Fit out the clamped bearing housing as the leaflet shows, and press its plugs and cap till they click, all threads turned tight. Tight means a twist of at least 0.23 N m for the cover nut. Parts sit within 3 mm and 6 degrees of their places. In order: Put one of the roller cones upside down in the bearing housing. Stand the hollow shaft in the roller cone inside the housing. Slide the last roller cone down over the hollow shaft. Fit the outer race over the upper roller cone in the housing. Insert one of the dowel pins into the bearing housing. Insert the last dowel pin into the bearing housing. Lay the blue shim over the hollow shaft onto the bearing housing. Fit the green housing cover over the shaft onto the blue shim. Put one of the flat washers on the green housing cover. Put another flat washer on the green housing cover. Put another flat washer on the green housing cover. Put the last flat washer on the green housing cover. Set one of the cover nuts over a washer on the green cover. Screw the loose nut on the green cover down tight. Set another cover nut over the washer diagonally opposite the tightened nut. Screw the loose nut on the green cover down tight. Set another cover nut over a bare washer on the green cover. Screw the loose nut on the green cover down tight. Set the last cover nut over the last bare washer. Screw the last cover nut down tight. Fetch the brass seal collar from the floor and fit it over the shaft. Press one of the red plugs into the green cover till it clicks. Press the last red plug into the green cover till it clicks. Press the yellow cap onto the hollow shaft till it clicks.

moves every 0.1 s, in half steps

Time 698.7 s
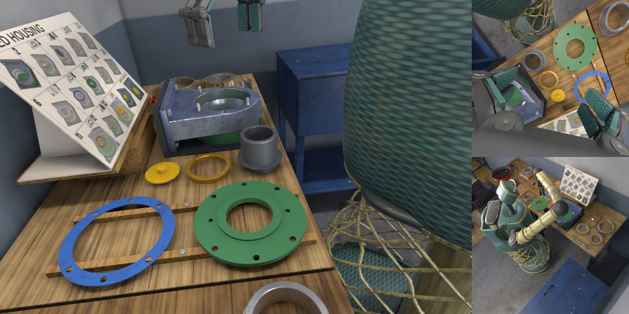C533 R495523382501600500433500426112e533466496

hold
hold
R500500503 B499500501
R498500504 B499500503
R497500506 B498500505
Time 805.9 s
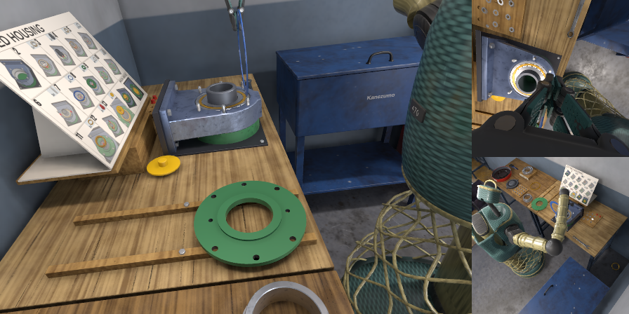C533 R498531471501600498600499508002e594473542

R488502608e534548534
R487502607e533544530
R488502606e530544527
R488502606e526540522
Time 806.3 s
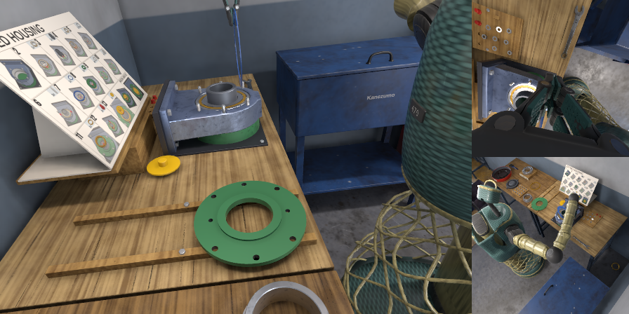C533 R496531491501600498600499508001e601483549

R487502607e523536519
R487502607e519534518
R487500604e516530515
R487502604e514526512
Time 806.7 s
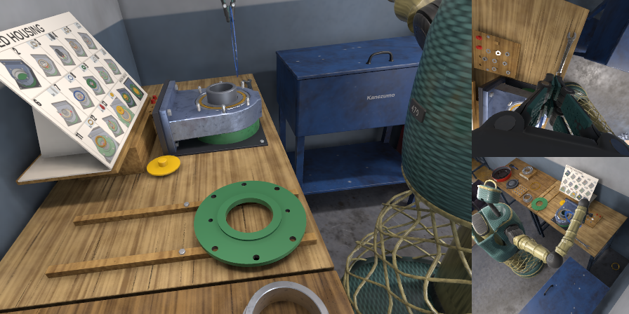C533 R493532518501600498600499508001e606490553

R488502606e508522509
R488500606e507518507
R487500599e501512504
R491500579e498512504
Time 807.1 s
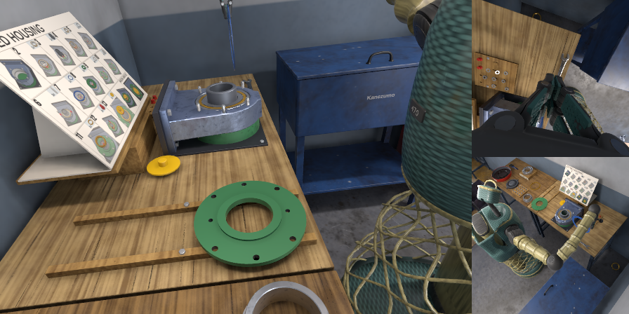C533 R490532540501600498600499508001e607494554

R493500552
R495498527
hold
hold
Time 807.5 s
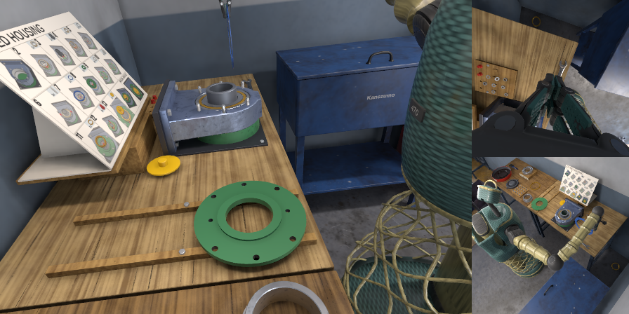C533 R489532546501600499600499508001e607495555

hold
hold
R501498499
R503498500
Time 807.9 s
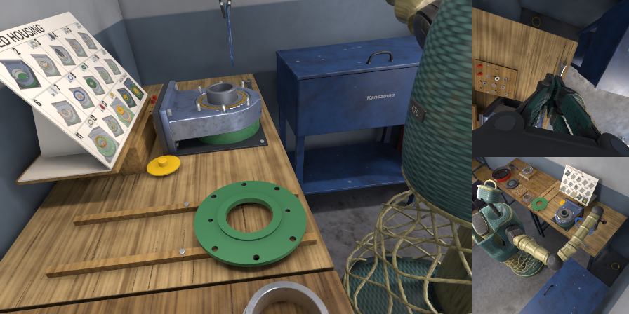C533 R489532546501600499600499508001e607495555

hold
R502496496
hold
hold
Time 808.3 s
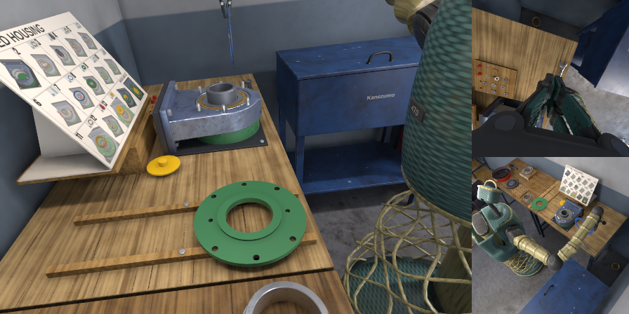C533 R489532546501600499600499508001e607495555

R500496497
hold
R500498500499504499500
R499500501499512499500
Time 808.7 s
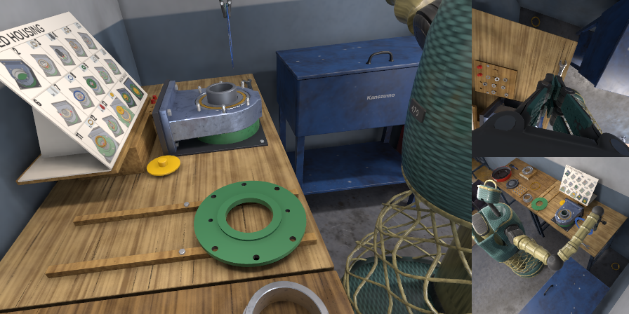C533 R489532546501600499600499505001e607495555

R497500500500520500500
R494498500499530501500
R493498501499538501500
R493500504499546501500
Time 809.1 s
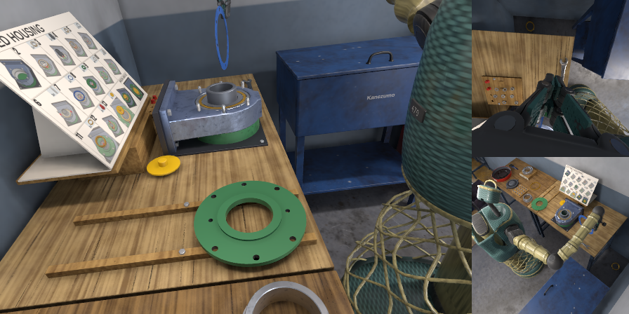C533 R488533546501600499598499481001e606494554

R491502505500554500500
R490502504500564500500e492494497
R488502505499572501500
R487504507499578501500
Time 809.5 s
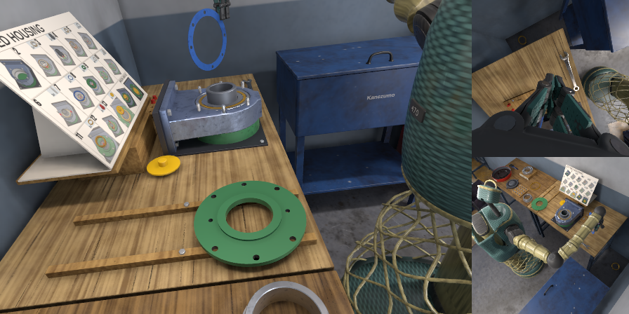C533 R485534548500600499576499435001e605492553

R488504508499578501500
R488504508499580501500e493490495
R488504508499580501500e493492495
R490506509500580500500e493492495
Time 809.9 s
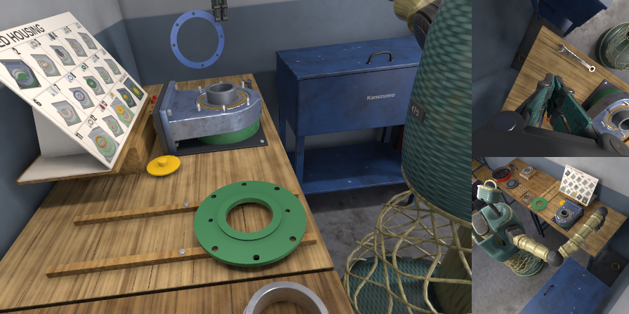C533 R483536551500600498525499403001e603489552

R490504509500580500500e493492495
R490504507500582503500
R490504507500584503500
R491504508501584501500
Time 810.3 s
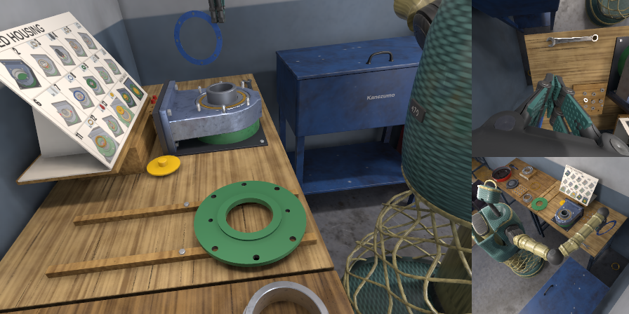C533 R480537553499600499464499407001e601486550

R491506508503586500500e489484491
R491506508503588497500e485484489
R491506508503588497500e479478486
R491506508504590496500e478472482
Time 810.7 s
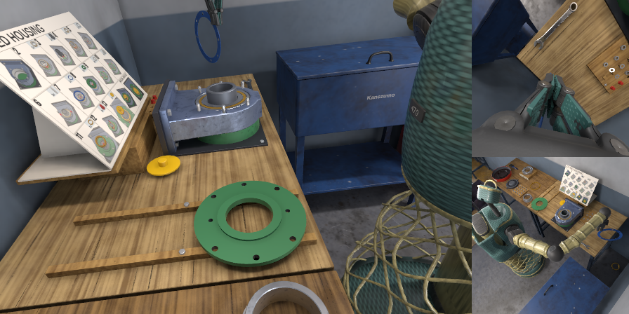C533 R478540555502600501413502450001e598482548

R491506508506590495500e474474480
R491506508505590493500e468476480
R493506510503588492500e465478480
R494510511502584490500e463482480
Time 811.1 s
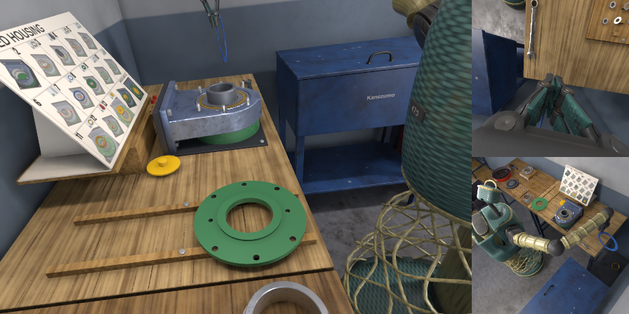C533 R477542558509600499402509515001e591477543

R492510512500580489500e461488481
R492510512495576486500e457494483
R492512512489572483500e451504485
R494516514484568477500e445516488
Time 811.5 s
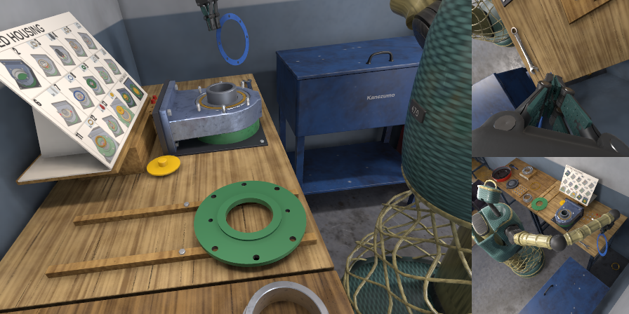C533 R475544560516598487422521560001e582476540

R494518514476566473500e439532493
R492520515466564474500
R494520517459562476500
R492520518453560478500
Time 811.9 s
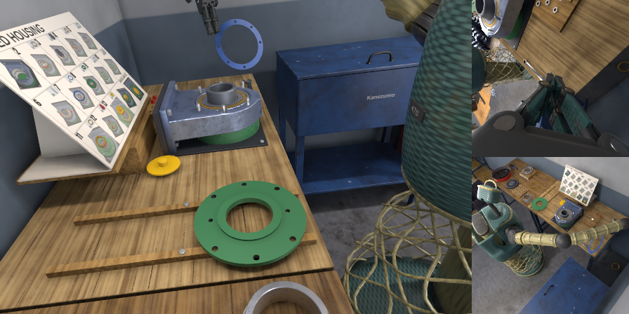C533 R473549564520587454465550579001e570485540

R491522519450558484500
R491524522451558494500
R490524528452560498500e534576540
R487522533452562504500
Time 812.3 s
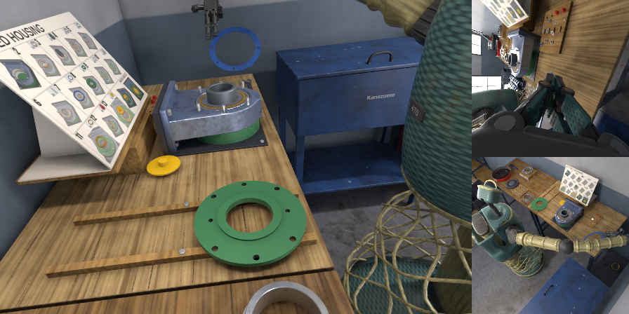C533 R470555571493559419506581558001e570502546

R483524540453564511500
R480526546454564515500
R479526549457562521500
R478526544464558522500
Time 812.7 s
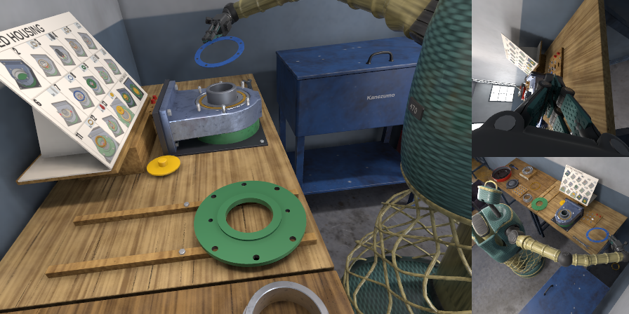C533 R466561581454531417515595527002e585514555

R480528540471554521500
R483528532479548519500
R486530523487542515500
R488528514492534512500
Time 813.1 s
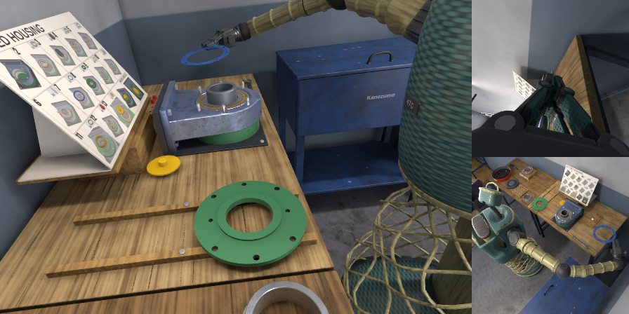C533 R462571594421508439507600504002e601523560

R491526505495526510500
R493524498497520508500
R496520496498516507500
R497518494500512503500
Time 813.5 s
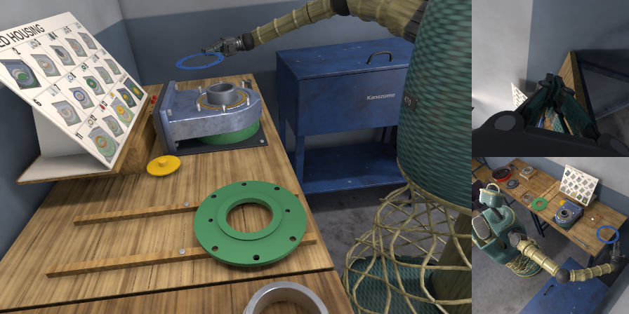C533 R460578598413501451501600501002e608527561

R499518496497508500500
R499514496497506500500
R500510497497504497500
R504508499
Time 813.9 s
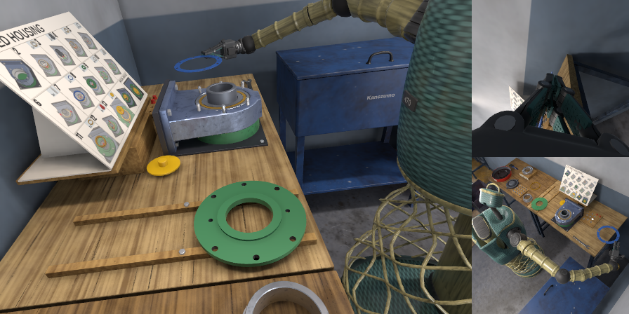C533 R459580598411501454500600501002e608529561

R504504499496502498500
hold
R503504497496500498500
hold
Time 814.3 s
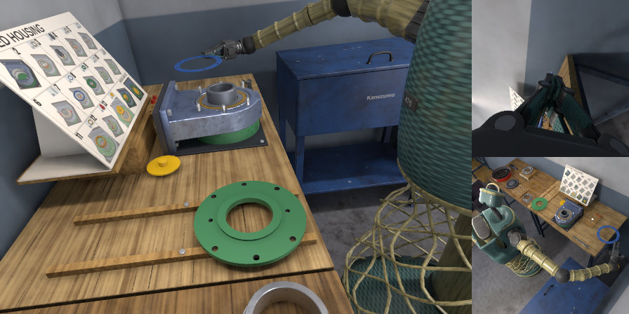C533 R459581598411500455500600501002e608529561

hold
hold
R503518500
R503534500
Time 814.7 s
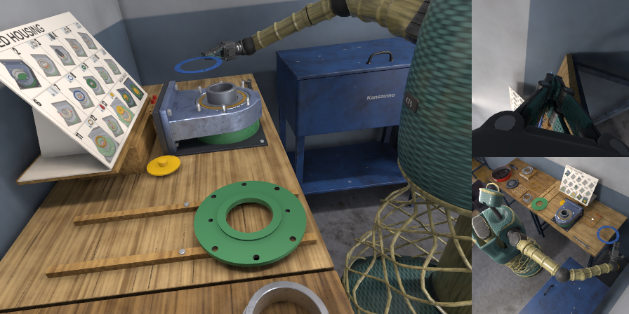C533 R459583598411500454500600501002e607529561

R503548500496502498500
R504552502
R503550500
R503546500
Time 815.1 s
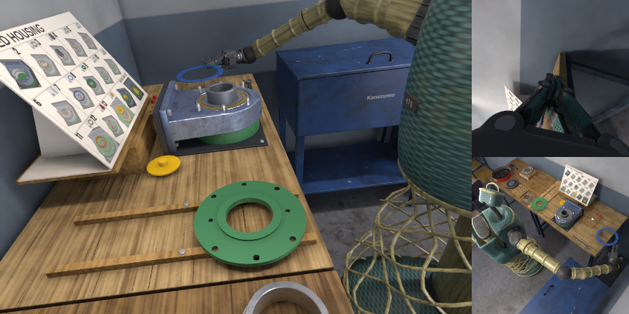C533 R459593598411500455500600500002e602531561

R503536500
R503524500
R501516499
R503516497
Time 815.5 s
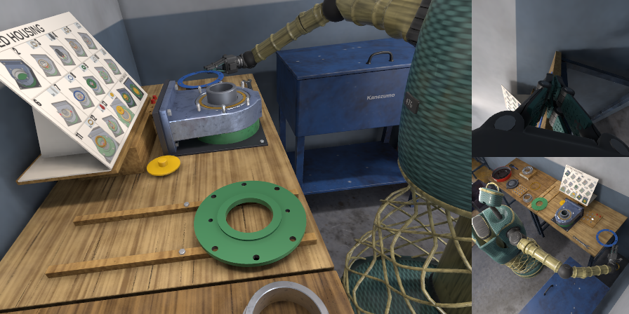C533 R459599598411500455500600500002e598533560

R503516497
R503514500
R501508499
R501504499500500497518
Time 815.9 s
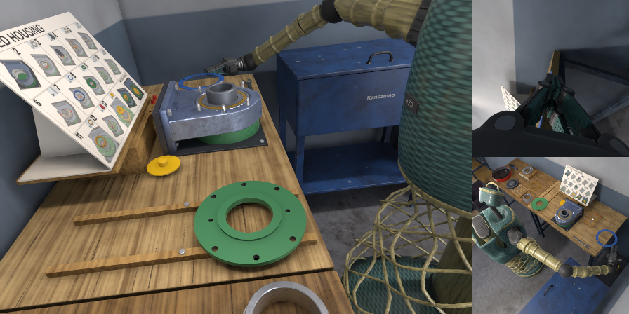C533 R459602598411500455500600499001e596534560

hold
hold
hold
hold
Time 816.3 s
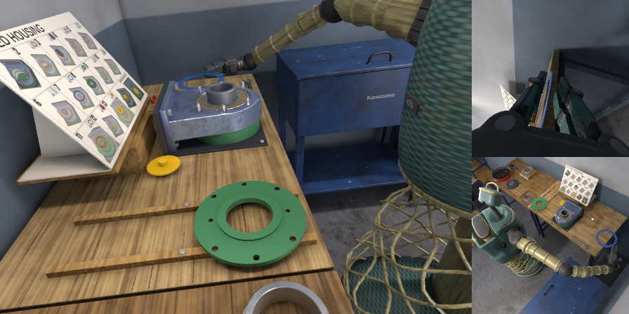C533 R459601598411501455501600500024e596534559

hold
R508500512
R515500525
R517500530
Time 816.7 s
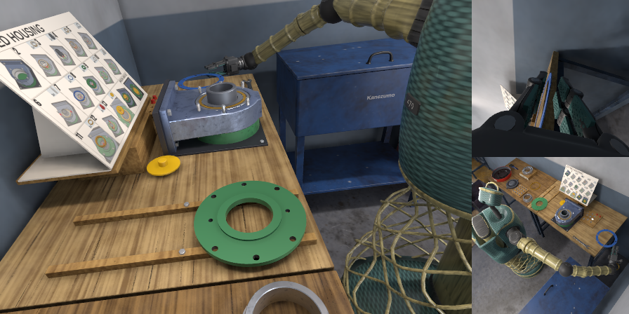C533 R461601602411501454501600500024e595535559

R516500529
R510494520
R505486509
R504474499e472528493
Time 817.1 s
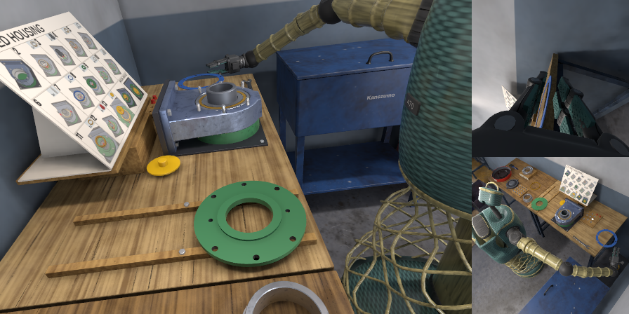C533 R462600605411501454501600500024e594535559

R504462496500500497500e478520496
R505452493503498494500e483510496
R502446490503498492500e482500495
R502438479505494490500
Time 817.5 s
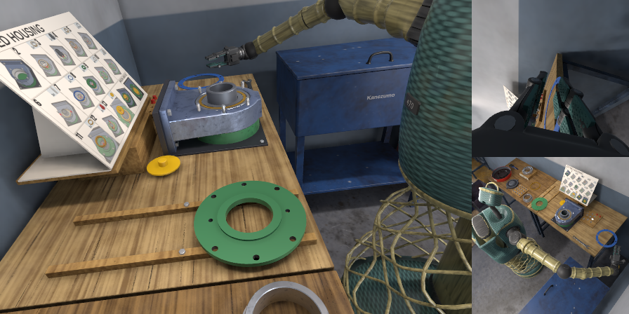C533 R463591605412504453504600501024e600532560

R503430465506488489522
R501428450509482483500e475482496
R500432441512476478500e465474491
R499442436515470475500e444470486
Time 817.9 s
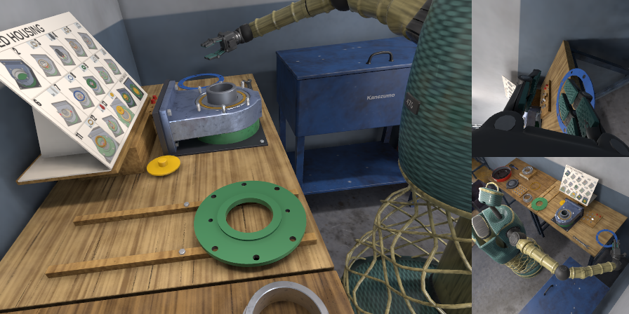C533 R462575594421519441515598511046e605524561

R500454438520466474500
R501472445524460473500
R502486452528456471500
R499496455534448472500
